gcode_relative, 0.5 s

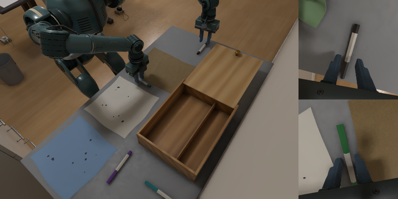R 424 -53 19, -1 0 -100, 5 100 0, 26. L 568 341 49, 5 1 -100, -100 -3 -5, 30. Base. Camera 897 -526 739, -40 44 -80, 80 60 -6

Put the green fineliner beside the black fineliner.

T1 G91 G1 X-0.1 Y0.0 Z-4.4
